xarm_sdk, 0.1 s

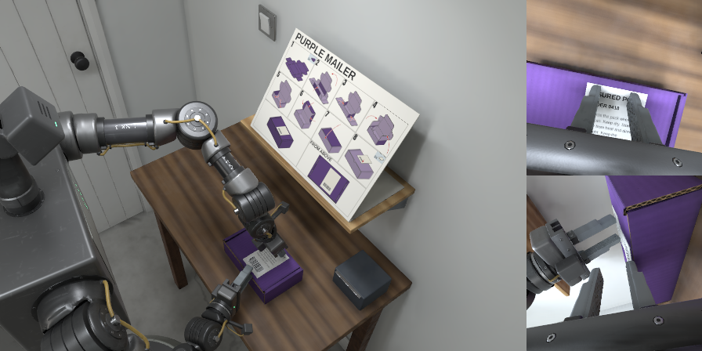R 449 -60 91, 85 51 -8, -9 0 -100, 30. L 567 -21 80, 35 3 -94, 10 -99 0, 34. Base. Camera 181 -644 1212, 32 59 -74, 88 -48 0
right.set_servo_cartesian([449.3, -60.5, 90.8, -94.5, 2.4, -59.2])
right.set_gripper_position(229)
left.set_servo_cartesian([567.4, -21.3, 80.3, 180.0, -20.3, 5.8])
left.set_gripper_position(261)
base.move(0.0, 0.0, 0.0)

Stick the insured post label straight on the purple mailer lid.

right.set_servo_cartesian([427.1, -101.8, 108.2, -94.6, 2.4, -59.2])
right.set_gripper_position(246)
left.set_servo_cartesian([553.7, -22.7, 85.1, 180.1, -20.2, 5.8])
left.set_gripper_position(262)
